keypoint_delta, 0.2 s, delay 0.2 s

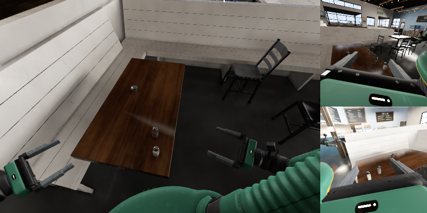R 238 546 264, -85 17 50, 49 -10 86, 110. L -370 510 194, 68 19 70, 69 15 -71, 110. Base. Head -15 50. Camera 866, 0 76 64, 100 0 0

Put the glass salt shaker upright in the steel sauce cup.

R485508513506514504497517491 L500500500
